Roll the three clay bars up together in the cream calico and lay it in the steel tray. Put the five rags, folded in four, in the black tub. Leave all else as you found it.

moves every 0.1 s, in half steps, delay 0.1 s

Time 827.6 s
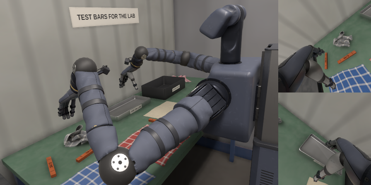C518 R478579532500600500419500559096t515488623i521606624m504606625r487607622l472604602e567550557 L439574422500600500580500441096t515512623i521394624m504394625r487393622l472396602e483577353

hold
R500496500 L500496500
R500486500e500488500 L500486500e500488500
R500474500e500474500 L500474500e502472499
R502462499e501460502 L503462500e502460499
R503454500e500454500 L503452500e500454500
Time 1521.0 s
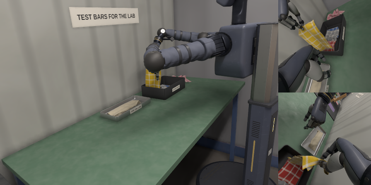C518 R520558620480597510442496419000t514529624i518545623m506545563r490543556l478542550e618529637 L524579574500600500498500400020t515477624i515428626m507457574r490459566l478461560e515535471

R512470516e510484507
R518474524500502500500
R524470532
R529474536
R530478540500502500500
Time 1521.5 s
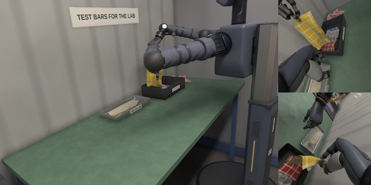C518 R524550626480597510441496419000t514529624i518545623m506545563r490543556l478542550e621524640 L524579574500600500498500400020t515477624i515428626m507457574r490459566l478461560e515535471

R530484540
R529490538
R529498538
R529502538500502500500
R530506540e530504520
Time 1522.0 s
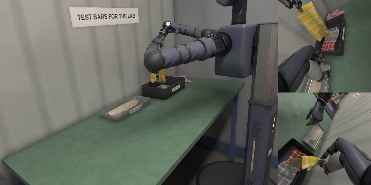C518 R532548637480597511440496420000t514529624i518545623m506545563r490543556l478542550e628524646 L524579574500600500498500400020t515477624i515428626m507457574r490459566l478461560e515535471

R531508542e532504519
R530508540500502500500e526504518
R528510537e522504516
R523510530
R517506522
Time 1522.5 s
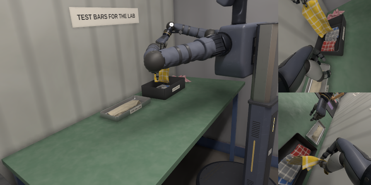C518 R540550647480597511439496421000t514529624i518545623m506545563r490543556l478542550e635525651 L524579574500600500498500400020t515477624i515428626m507457574r490459566l478461560e515535471

R508502511
hold
hold
hold
hold
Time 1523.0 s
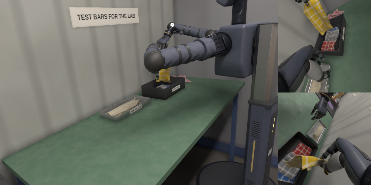C518 R542551650480597511439496421000t514529624i518545623m506545563r490543556l478542550e637526652 L524579574500600500498500400020t515477624i515428626m507457574r490459566l478461560e515535471

hold
hold
hold
hold
hold
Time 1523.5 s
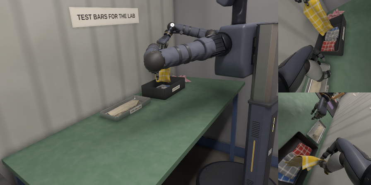C518 R542551650480597511439496421000t514529624i518545623m506545563r490543556l478542550e637526652 L524579574500600500498500400020t515477624i515428626m507457574r490459566l478461560e515535471

hold
hold
hold
hold
hold
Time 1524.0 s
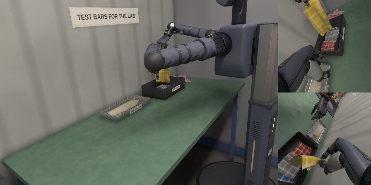C518 R542551650480597511439496421000t514529624i518545623m506545563r490543556l478542550e637526652 L524579574500600500498500400020t515477624i515428626m507457574r490459566l478461560e515535471

hold
hold
hold
hold
hold
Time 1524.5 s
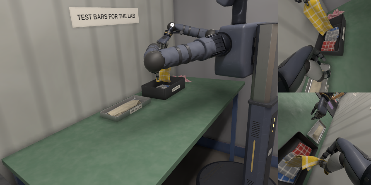C518 R542551650480597511439496421000t514529624i518545623m506545563r490543556l478542550e637526652 L524579574500600500498500400020t515477624i515428626m507457574r490459566l478461560e515535471

hold
hold
hold
hold
hold
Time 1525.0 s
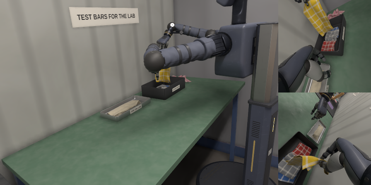C518 R542551650480597511439496421000t514529624i518545623m506545563r490543556l478542550e637526652 L524579574500600500498500400020t515477624i515428626m507457574r490459566l478461560e515535471

hold
hold
hold
hold
hold
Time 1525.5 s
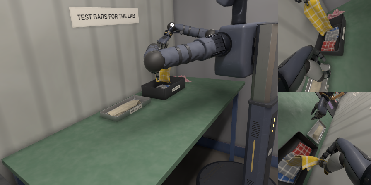C518 R542551650480597511439496421000t514529624i518545623m506545563r490543556l478542550e637526652 L524579574500600500498500400020t515477624i515428626m507457574r490459566l478461560e515535471

hold
hold
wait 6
R500508497500502500500
R499516496
R498522497
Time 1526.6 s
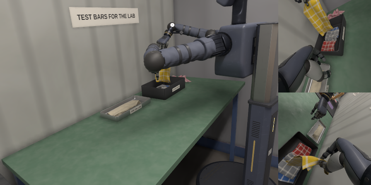C518 R541551649480597511438496421000t514529624i518545623m506545563r490543556l478542550e637527652 L524579574500600500498500400020t515477624i515428626m507457574r490459566l478461560e515535471

R496524495500502500500
R495524494
R494522492
R494520489
R490516487499500498500
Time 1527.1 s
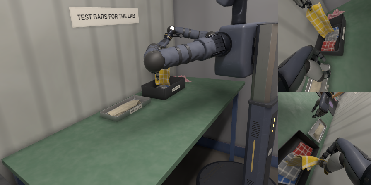C518 R540557648480597511437496422000t514529624i518545623m506545563r490543556l478542550e637530652 L524579574500600500498500400020t515477624i515428626m507457574r490459566l478461560e515535471

R488512484
R486510481
R483510478499500498500
R483512478
R482514476
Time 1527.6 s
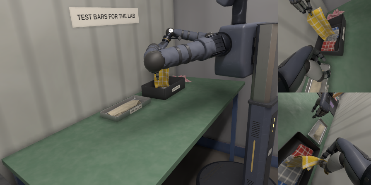C518 R537561643481598510437496422000t514529624i518545623m506545563r490543556l478542550e634532650 L524579574500600500498500400020t515477624i515428626m507457574r490459566l478461560e515535471

R481514474
R481514474
R480516473500498500500
R481516472e482500489
R481518474501498502500
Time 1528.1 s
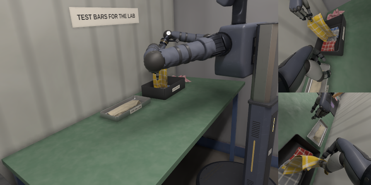C518 R532565636482598510438496422000t514529624i518545623m506545563r490543556l478542550e629534647 L524579574500600500498500400020t515477624i515428626m507457574r490459566l478461560e515535471

R482518476501498502500
R484522479
R484522479
R484524479497498500500
R487526480
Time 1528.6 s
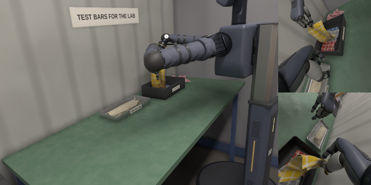C518 R527571630481598510439496421000t514529624i518545623m506545563r490543556l478542550e625536644 L524579574500600500498500400020t515477624i515428626m507457574r490459566l478461560e515535471

R488528481
R488530484498500501500
R488530484497498500500
R488534484497498500500
R489538486497498500500
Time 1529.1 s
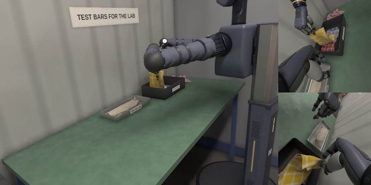C518 R523578625482598508440495420000t514529624i518545623m506545563r490543556l478542550e622540640 L524579574500600500498500400020t515477624i515428626m507457574r490459566l478461560e515535471

R489544486
R489542488497498500500
R492538489e489512486
R494528492e492500493
R498516497
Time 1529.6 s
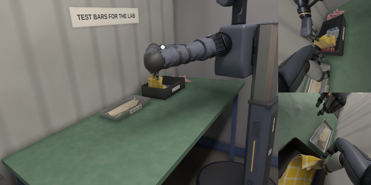C518 R520589621482598505441493419000t514529624i518545623m506545563r490543556l478542550e619545636 L524579574500600500498500400020t515477624i515428626m507457574r490459566l478461560e515535471

hold
hold
hold
hold
hold
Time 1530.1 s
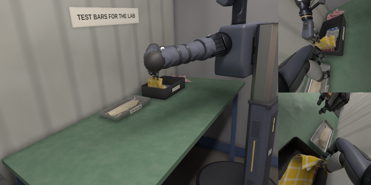C518 R520591621482598505441493419000t514529624i518545623m506545563r490543556l478542550e618545636 L524579574500600500498500400020t515477624i515428626m507457574r490459566l478461560e515535471

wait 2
R506508505497498502500
R512520513495496506500
R517526520493496508500
R518526521493496508500
R520524523493496508500
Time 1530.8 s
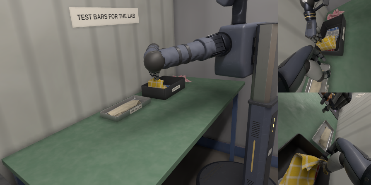C518 R522596624478598501444488418000t514529624i518545623m506545563r490543556l478542550e621549637 L524579574500600500498500400020t515477624i515428626m507457574r490459566l478461560e515535471

R518522527495496506500
R518520527494496505500
R519518528494498505500
R517518530494498505500
R515520526494498505500
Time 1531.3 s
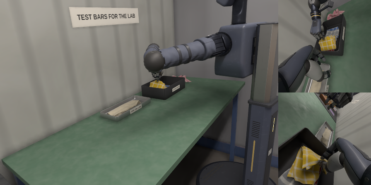C518 R527601631472596495447480417000t514529624i518545623m506545563r490543556l478542550e626555640 L524579574500600500498500400020t515477624i515428626m507457574r490459566l478461560e515535471

R514520522495496504500
R513520520495496504500
R510522520495496504500
R510522517495496504500
R508518514495498504500
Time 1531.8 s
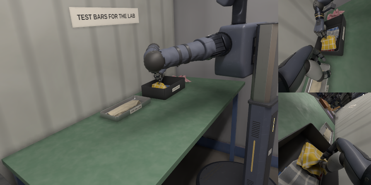C518 R530607637469594489451474417000t514530624i518545623m506545563r490543556l478542550e627558639 L524579574500600500498500400020t515477624i515428626m507457574r490459566l478461560e515535471

R507520512494498502500
R504520509
R504520505497500502500
R504520505
R504518505498500501500
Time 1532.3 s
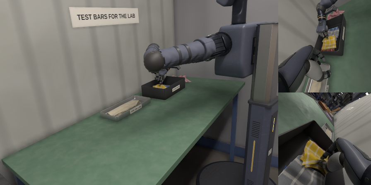C518 R531612639467593484452469418000t514530624i518545623m506545563r490543556l478542550e626560636 L524579574500600500498500400020t515477624i515428626m507457574r490459566l478461560e515535471

R501512504498500501500
R501510504498500501500
R501506502
hold
hold
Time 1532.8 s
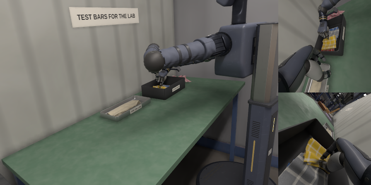C518 R532615640466593483453468418000t514530624i518545623m506545563r490543556l478542550e624561634 L524579574500600500498500400020t515477624i515428626m507457574r490459566l478461560e515535471

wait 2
R501500502i501493497
R502500503t501506498i500501500m500500502r500499502l500499501
R504498505t501498499i498518503m500499507r500498506l501499503
R502498506t501492500i498521502m500499507r500497507l501498507
R502498506i497524502m500500506r500499507l500499505
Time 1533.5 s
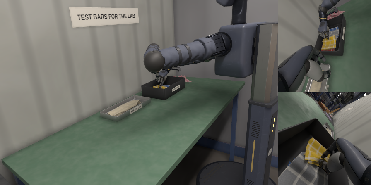C518 R532615640466593483453468418004t515530623i517554626m506544568r490541560l479541553e624561635 L524579574500600500498500400020t515477624i515428626m507457574r490459566l478461560e515535471

R502500503i499515500m500500502
R504500505m500500502r500500502l500500502
R504498505i500502499m500500502r500500502
R505496506m500500502l500500502
R504496505m500500502l500500501
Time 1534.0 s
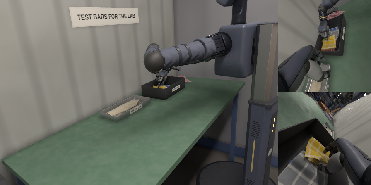C518 R533615642466593483453468418022t515522624i515572626m506544573r490540566l478540558e624560635 L524579574500600500498500400020t515477624i515428626m507457574r490459566l478461560e515535471

R504492505
R505484506502500499500l501499501
R505474506505500496500
R504466505506502495500e524486525
R506462505509502496500e526482531
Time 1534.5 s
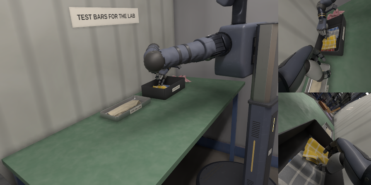C518 R534610643468594486452471417022t515521624i515573626m506544574r490540566l479539560e626560637 L524579574500600500498500400020t515477624i515428626m507457574r490459566l478461560e515535471

R508460507509502496500
R509456508508506494500
R514454509507512492500
R520448510507518490500
R526444511506522488500
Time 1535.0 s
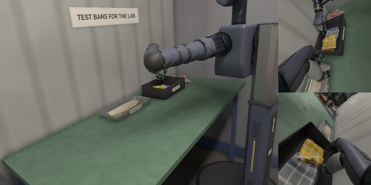C518 R537599646473596495445480419022t515521624i515573626m506544574r490540566l479539560e634555645 L524579574501600500498500400020t515477624i515428626m507457574r490459566l478461560e515535471

R526444511504524489500
R526450511504524489500e537460530
R522458509503520490500
R516468505501514492500
R510482503501508494500
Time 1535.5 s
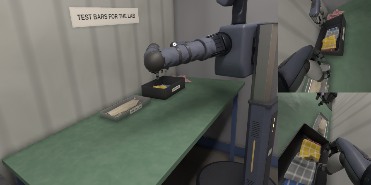C518 R544586649483598504428490432022t515521624i515573626m506544574r490540566l479539560e644546653 L524579574500600500498500400020t515477624i515428626m507457574r490459566l478461560e515535471

hold
R500500500
hold
R503500500t500498500i500502500
R513498508499506498500
R524496515499514498500i500501500
